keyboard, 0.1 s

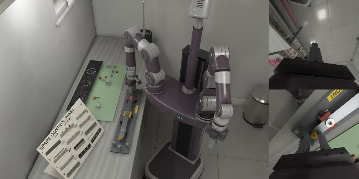R -61 1416 1472, 1 100 -1, -64 0 -77, 32. L 352 1166 795, -14 98 -17, 78 0 -63, 0. Base. Camera 2309, -2 69 72, 100 3 0

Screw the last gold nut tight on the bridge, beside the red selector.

R> a1 q12
